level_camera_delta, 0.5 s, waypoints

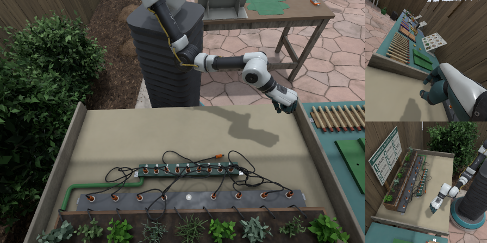R 382 619 461, 26 95 -18, 88 -31 -37, 8, tips 14 30 124, 16 63 126, 7 44 74, -10 41 63, -22 40 57. Base. Camera 758, -4 83 56, 100 4 0

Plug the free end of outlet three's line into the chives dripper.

R313519419525566494504t500498500i500504500m500500500r500499502l501499502 B500500500
